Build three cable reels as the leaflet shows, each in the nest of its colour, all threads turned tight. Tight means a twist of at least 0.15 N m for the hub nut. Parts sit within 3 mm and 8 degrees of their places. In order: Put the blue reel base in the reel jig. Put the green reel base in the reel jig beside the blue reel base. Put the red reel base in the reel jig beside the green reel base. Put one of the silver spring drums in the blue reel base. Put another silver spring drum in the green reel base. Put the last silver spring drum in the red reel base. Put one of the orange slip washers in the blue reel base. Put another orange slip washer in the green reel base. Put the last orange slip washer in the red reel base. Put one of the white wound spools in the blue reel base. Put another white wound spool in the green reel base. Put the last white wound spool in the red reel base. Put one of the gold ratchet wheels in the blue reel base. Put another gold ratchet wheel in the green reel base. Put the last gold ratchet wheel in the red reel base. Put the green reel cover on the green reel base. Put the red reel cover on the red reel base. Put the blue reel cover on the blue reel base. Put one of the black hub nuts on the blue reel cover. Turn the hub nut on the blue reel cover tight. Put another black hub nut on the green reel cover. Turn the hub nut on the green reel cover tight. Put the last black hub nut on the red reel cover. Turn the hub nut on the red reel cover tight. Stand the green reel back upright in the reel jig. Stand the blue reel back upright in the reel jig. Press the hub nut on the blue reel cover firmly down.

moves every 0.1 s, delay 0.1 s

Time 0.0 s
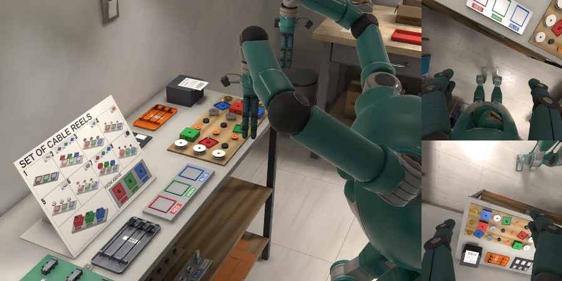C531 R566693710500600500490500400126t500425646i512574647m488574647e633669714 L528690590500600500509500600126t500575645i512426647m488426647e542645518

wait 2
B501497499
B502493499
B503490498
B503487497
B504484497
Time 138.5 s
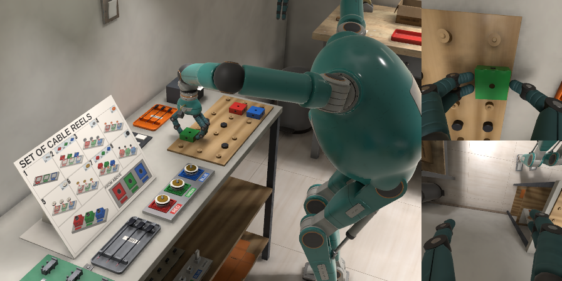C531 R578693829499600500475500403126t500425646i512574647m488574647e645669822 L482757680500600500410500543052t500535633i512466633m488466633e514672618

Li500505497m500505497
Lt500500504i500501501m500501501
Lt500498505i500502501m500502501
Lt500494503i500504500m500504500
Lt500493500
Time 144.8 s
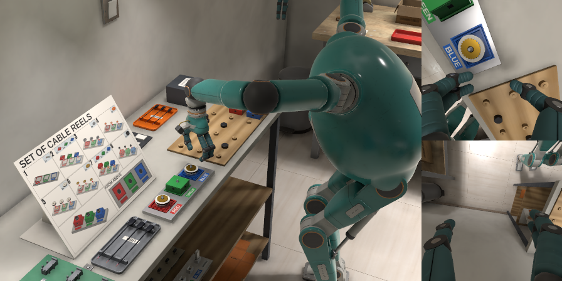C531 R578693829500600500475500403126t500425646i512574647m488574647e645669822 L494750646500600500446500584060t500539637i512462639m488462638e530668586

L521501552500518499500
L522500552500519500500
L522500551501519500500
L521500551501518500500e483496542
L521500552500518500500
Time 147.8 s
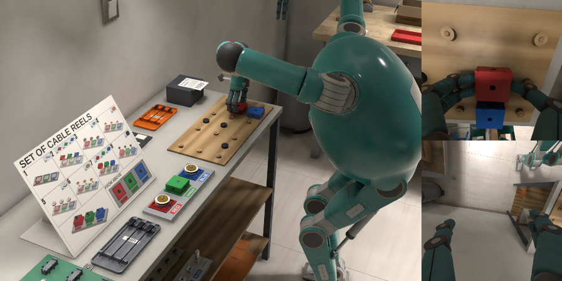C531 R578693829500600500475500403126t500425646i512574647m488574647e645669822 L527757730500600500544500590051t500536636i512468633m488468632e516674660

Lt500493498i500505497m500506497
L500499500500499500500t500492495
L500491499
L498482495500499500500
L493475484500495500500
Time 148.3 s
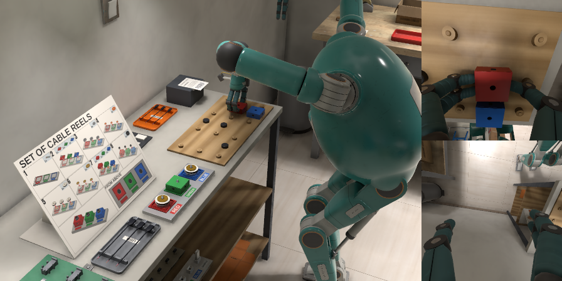C531 R578693829500600500475500403126t500425646i512574647m488574647e645669822 L527755729500600500543500590049t500535634i512468631m488469631e517672659

L488475471500491500500
L483482460500488500500
L480491454500486500500e496489453
L479497452500485500500e498492451
L479499452500485500500e501494454
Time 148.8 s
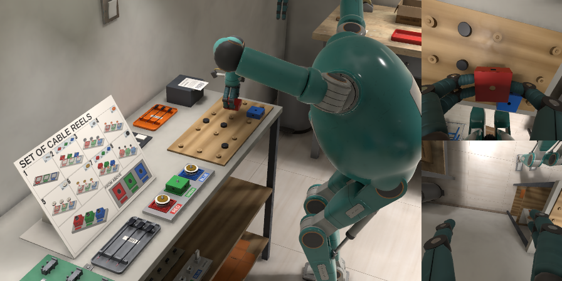C531 R578693829499600500475500403126t500425646i512574647m488574647e645669822 L519745710500600500524500597049t500535633i512468631m488468631e515665636

L479501451499485500500
L479500451499486500500
L479500451500486500500
L479500451500485500500
L479500451499485500500e513501459
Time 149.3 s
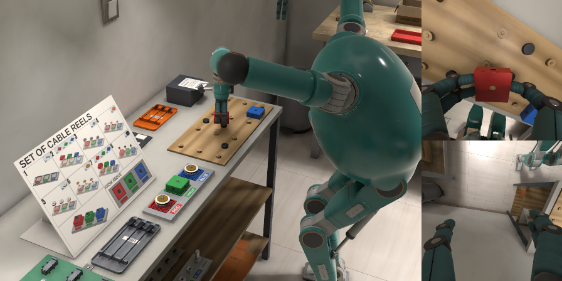C531 R578693829499600500475500403126t500425646i512574647m488574647e645669822 L508745684500600501497499600049t500535633i512468631m488468631e518665610

L479500452499485500500e515500462
L479500452500485500500e517502463
L479500451500485500500e518503465
L478500451500485500500
L478500452499485500500
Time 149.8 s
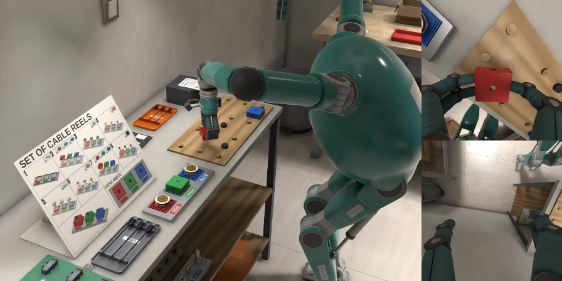C531 R578693829499600500475500403126t500425646i512574647m488574647e645669822 L497745657500600501469499595049t500535633i512468631m488468631e528666590

L479501451499486500500
L479499452500486500500
L480500451500485500500
L479500452499485500500
L479500452499485500500e512501488
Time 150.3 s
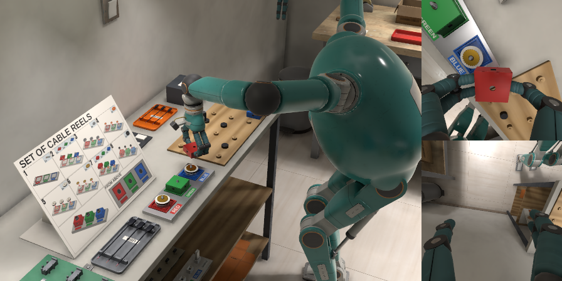C531 R578693829499600500475500403126t500425646i512574647m488574647e645669822 L484746628500600500441500581049t500535633i512468631m488468631e537670578

L479499452500485500500
L479499452500485501500
L479501451499485501500
L479500451499486500500i500504500m500505500
L480500452500486500500
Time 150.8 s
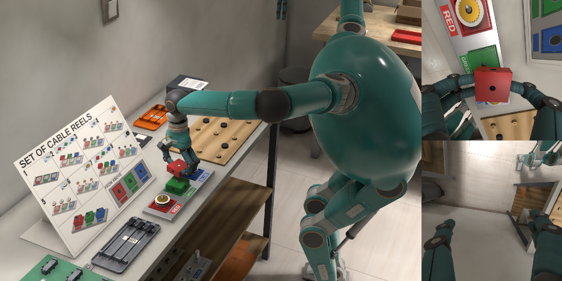C531 R578693829499600500475500403126t500425646i512574647m488574647e645669822 L474746604500600500423500564049t500535633i512468631m488468631e541672574

L481501456500486500500
L483502460499488500500e494502505
L487503471499491500500
L491504481500494501500
L496503491
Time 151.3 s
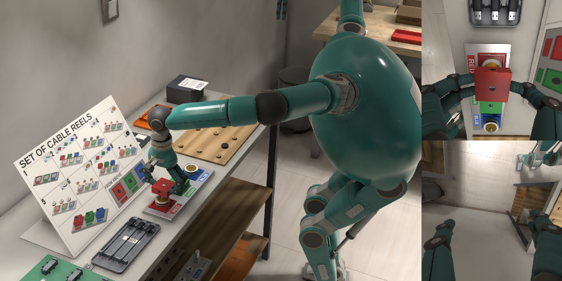C531 R578693829500600500475500403126t500425646i512574647m488574647e645669822 L466746584500600501411500546049t500534633i512468632m488468632e538674576

hold
L500500501499500500500
hold
hold
L500502500500500499500
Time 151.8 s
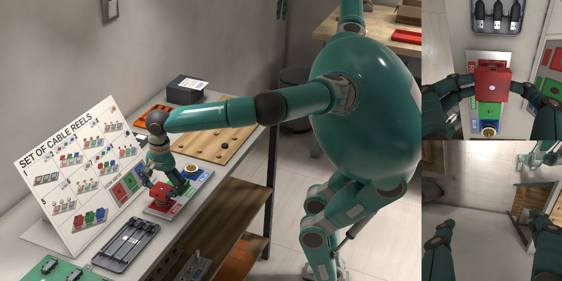C531 R578693829500600500475500403126t500425646i512574647m488574647e645669822 L465747582500600500410500545049t500534633i512468632m488468632e538674576

L501505500
L501508500500500499500
L500510500
L500512500
L500512500
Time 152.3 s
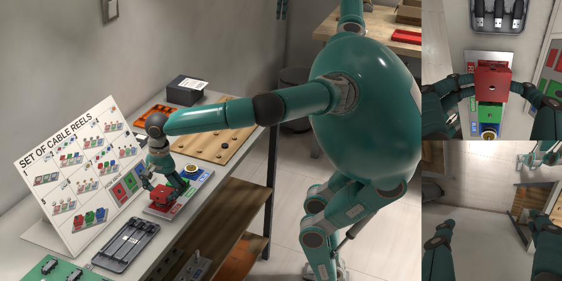C531 R578693829500600500475500403126t500425646i512574647m488574647e645669822 L465752582501600500410501545049t500534633i512468632m488468632e537675577

L500509500
L500507500
L500506500
L500504500t500495498i500503499m500504498
L500502500501500500500t500498500i500501500m500502500
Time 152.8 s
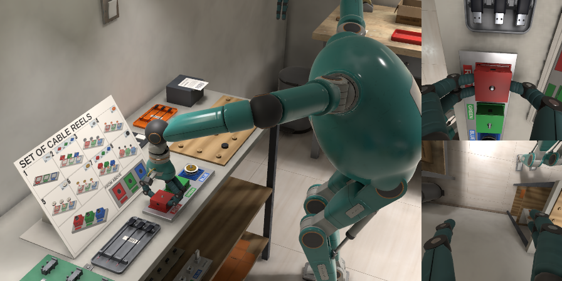C531 R578693829500600500475500403126t500425646i512574647m488574647e645669822 L465755582502600500410501545049t500534633i512468632m488468632e536676577

Lt500501501i500499501m500499501
Lt500502503i500498503m500498504
Lt500503504i500496505m500497505
Lt500503505i500497505m500497505
Lt500501501
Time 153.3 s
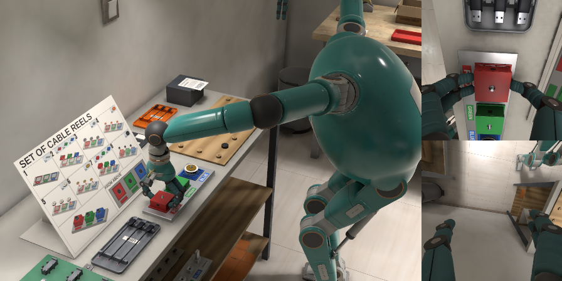C531 R578693829500600500475500403126t500425646i512574647m488574647e645669822 L465756582502600501410501545058t500539638i512463638m488463638e536677577

hold
Lt500499498
Lt500501499m500499500
Lt500501500
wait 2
L502492504i500499501m500499501
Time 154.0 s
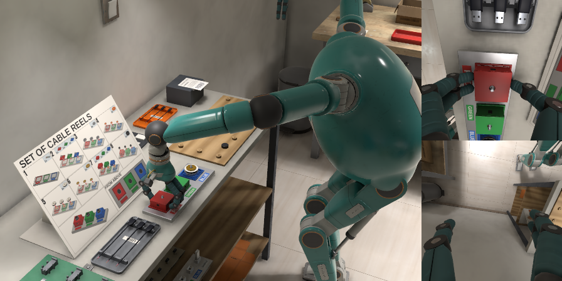C531 R578693829500600500475500403126t500425646i512574647m488574647e645669822 L465755582502600501410501545059t500539637i512463638m488462638e536677577

L506485511
L514485525
L522490538
L525495545
L527498547e506493497
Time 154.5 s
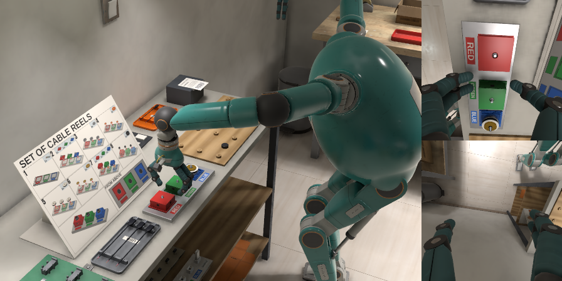C531 R578693829500600500475500403126t500425646i512574647m488574647e645669822 L475750600501600500410501545060t500539637i512462639m488461639e541673573

L527500548500500500500e503492500
L527500548
L528500548
L527500548
L527500548
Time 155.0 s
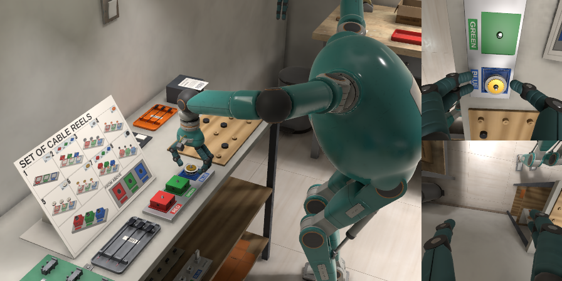C531 R578693829500600500475500403126t500425646i512574647m488574647e645669822 L488750623501600500411501545060t500539637i512462639m488461639e540670575

L527500548e487493515
L527500548
L527500548
L527500548
L527500548
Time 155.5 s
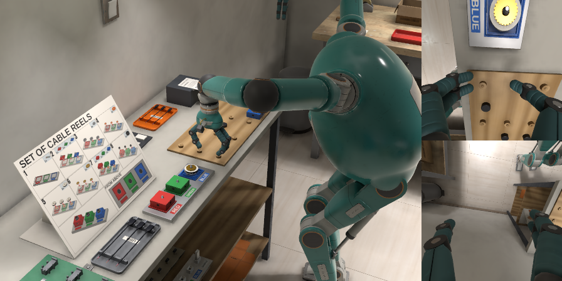C531 R578693829500600500475500403126t500425646i512574647m488574647e645669822 L504750652501600500411501545060t500539637i512462639m488461639e531667585

L528500548e480490533
L528500548
L527500548
L527500548501500500500
L528500548
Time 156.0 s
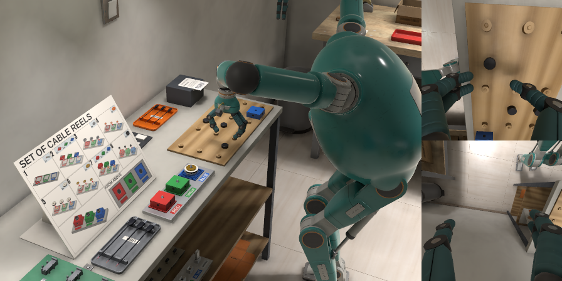C531 R578693829500600500475500403126t500425646i512574647m488574647e645669822 L519750678501600500411501545060t500539637i512462639m488461639e520664607

L528500548e488494551
L527500548500499500500e491494553
L527500548e495495555
L527500548
L527500547
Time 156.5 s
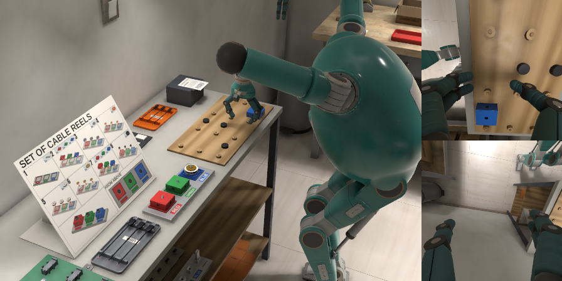C531 R578693829500600500475500403126t500425646i512574647m488574647e645669822 L534750705500600500410501544060t500539637i512462639m488461639e516661636

L526501545
L523502540
L517503530
L511504519
L505503509
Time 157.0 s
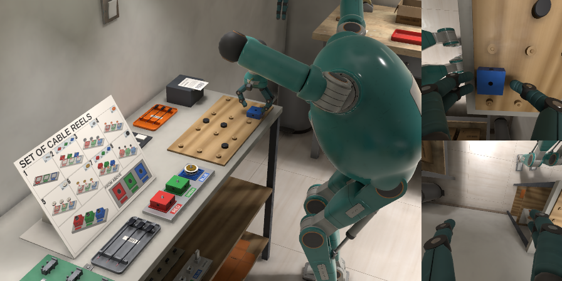C531 R578693829500600500475500403126t500425646i512574647m488574647e645669822 L543751721500600500410500544060t500539637i512462639m488461639e519664657

hold
L500500500
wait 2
L500503499
L501507499
L501510499
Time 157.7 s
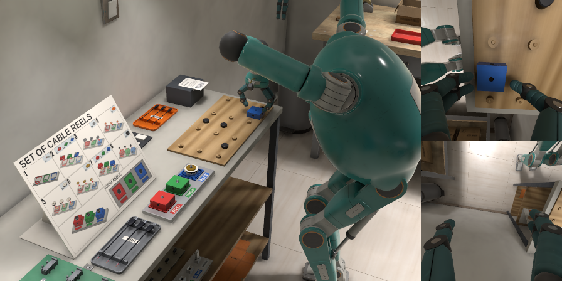C531 R578693829499600500475500403126t500425646i512574647m488574647e645669822 L543753721500600500410500544060t500539637i512462639m488461639e518665658

L500511500
L500510500
L500507500t500498498i500504494m500505494
L500504500t500495493i500505493m500505493
L500502500i500505493m500505493
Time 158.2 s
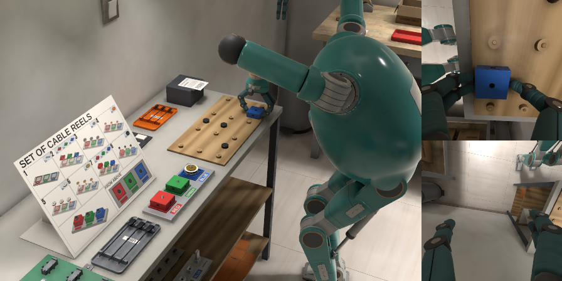C531 R578693829500600500475500403126t500425646i512574647m488574647e645669822 L543757721500600500410500544056t500538636i512465636m488465636e518667659

L500501500i500505496m500505496
Lt500500503i500501500m500501500
Lt500499505i500502501m500502501
Lt500495504i500503501m500503501
Lt500493501i500504500m500504500
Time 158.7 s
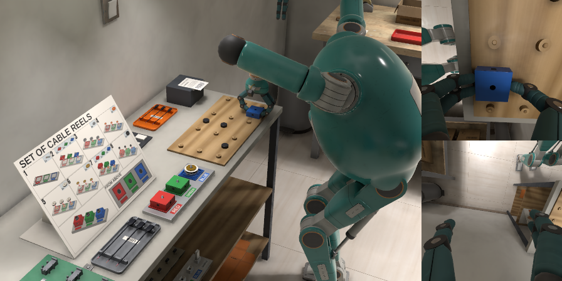C531 R578693829500600500475500403126t500425646i512574647m488574647e645669822 L543757721500600500410500544052t500536635i512467632m488467632e518667659

Lt500493498i500505497m500506497
L500499500t500493496
L499491499i500505497m500505497e503490498
L497482496t500492496e503485492
L491475485i500504499m500504499e500483478
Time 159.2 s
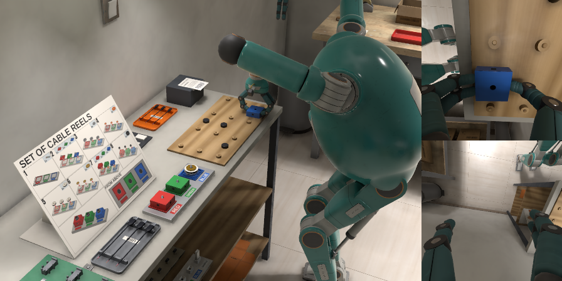C531 R578693829500600500475500403126t500425646i512574647m488574647e645669822 L543753720500600500410500544049t500535634i512469631m488469631e519664657

L484474473e496486463
L477481463
L474492456
L473498454
L472500454499500501500
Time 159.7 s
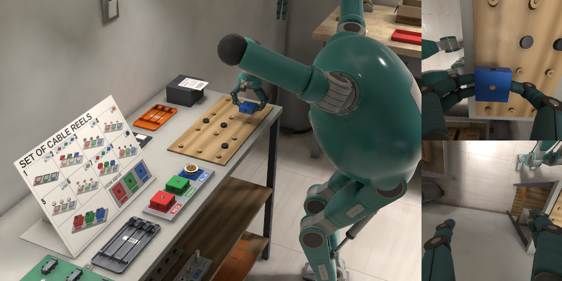C531 R578693829499600500475500403126t500425646i512574647m488574647e645669822 L533745703501600501410500544049t500535633i512468631m488468631e516660632

L472500455e505500451
L472500455e508502451
L472500454e511504451
L473500454e513506453
L473500454e516505456
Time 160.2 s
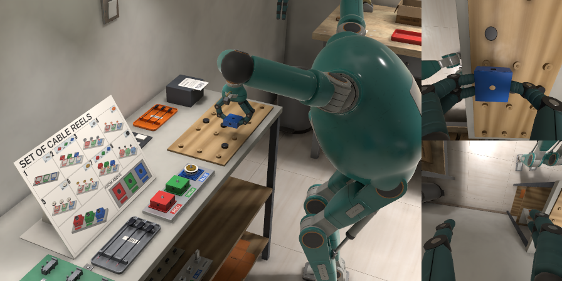C531 R578693829499600500475500403126t500425646i512574647m488574647e645669822 L518745678500600500410500544049t500535633i512468631m488468631e521662605

L472500455
L472500455
L472499455
L473500454
L473500454
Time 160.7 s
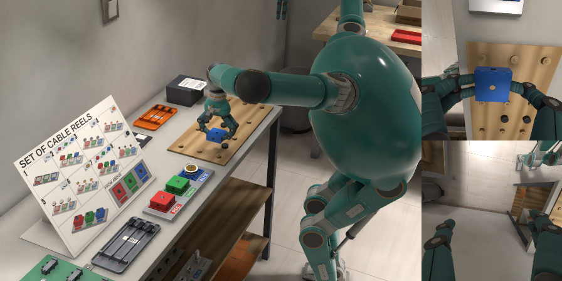C531 R578693829499600500475500403126t500425646i512574647m488574647e645669822 L503745653500600500410500544049t500535633i512468631m488468631e532667585

L473500455e517504479
L473500455e515503483
L474500458e513505485
L477502462e509504490
L483503472
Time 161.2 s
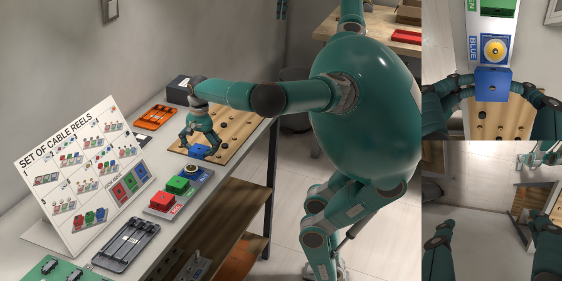C531 R578693829499600500475500403126t500425646i512574647m488574647e645669822 L489746629500600501410500544049t500535633i512468631m488468631e539669576

L489504482
L495503492
L498501498
hold
hold
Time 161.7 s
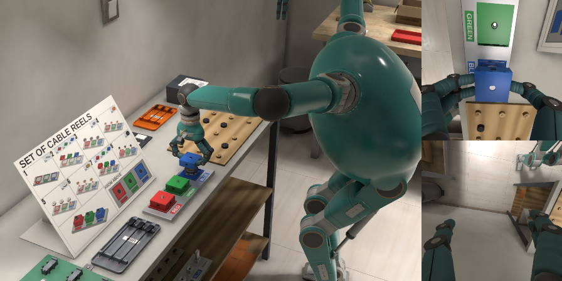C531 R578693829500600500475500403126t500425646i512574647m488574647e645669822 L485747622500600500410500544049t500535633i512468631m488468631e540670575

L501502500
L502505500501500500500
L501508499
L500510499
L500512500
L500512500
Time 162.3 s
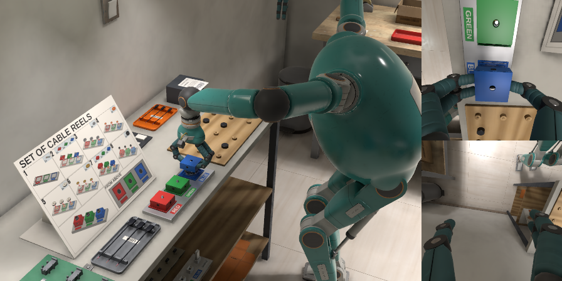C531 R578693829500600500475500403126t500425646i512574647m488574647e645669822 L486751622500600501410499544049t500535633i512468631m488468631e540671575

L500510500
L500507500
L500505501
L500504501t500495498i500503500m500503500
L500503500t500498499i500501500m500501500
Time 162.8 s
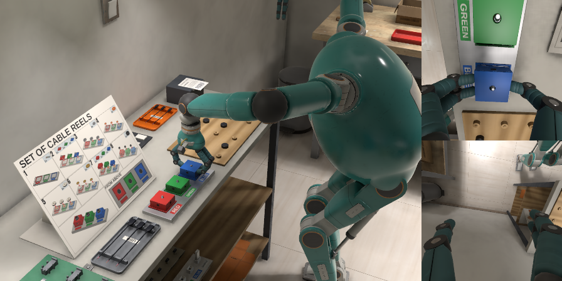C531 R578693829500600500475500403126t500425646i512574647m488574647e645669822 L486755622500600501410499544050t500535633i512468631m488468631e539672576

Lt500501501i500499501m500499501
Lt500502502i500498503m500498503
Lt500503505i500497505m500497505
Lt500503505i500497505m500497505
Lt500501503i500498504m500498504
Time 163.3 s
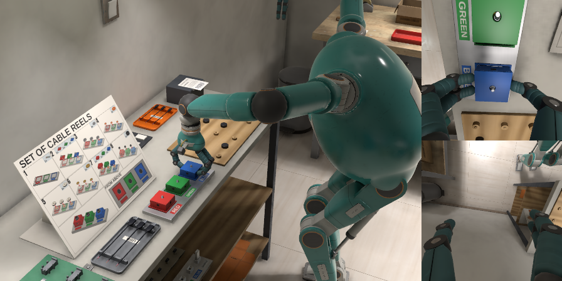C531 R578693829500600500475500403126t500425646i512574647m488574647e645669822 L486756622500600501410499544058t500539638i512464636m488464636e538672576

Lt500500499i500498502m500499502
Lt500499498i500499501m500499501
hold
hold
hold
L502494505501499500500
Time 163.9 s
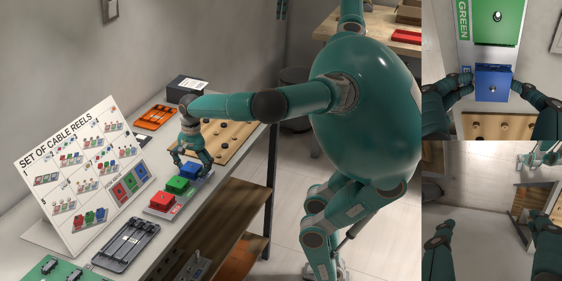C531 R578693829500600500475500403126t500425646i512574647m488574647e645669822 L486756622500600501410499544058t500538637i512463638m488463638e539672576

L505488513501496500500t500498498i500504495m500504495
L509489527500491500500t500488493i500512493m500512493
L514493540499487500500t500489493
L517497546500484500500i500510497m500510497e483492521
L517499549500483500500t500497498i500496501
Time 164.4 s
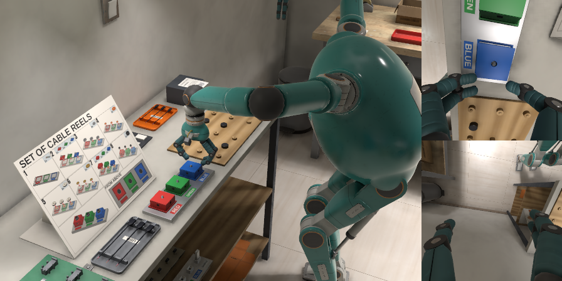C531 R578693829500600500475500403126t500425646i512574647m488574647e645669822 L490751636499600501405499530038t500528630i512472632m488473632e534670581

L518500550500483500500t500498500
L518500550500483499500t500498500
L518500550501483499500t500497501i500508498e480493535
L518500550501483500500t500498500
L518500549500482500500
